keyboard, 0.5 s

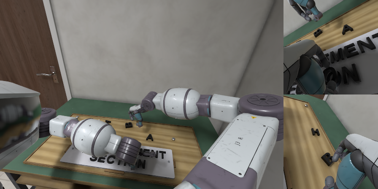R -17 571 690, 0 100 -1, -58 0 82, 27, tips 24 25 133, 25 91 135, 9 54 93. L -21 648 467, 1 100 0, 12 0 -99, 25, tips 24 -27 133, 25 -89 135, 9 -55 79. Base. Camera 689, 2 46 89, 100 -5 0

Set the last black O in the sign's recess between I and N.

L> d2 f9 s1 x15
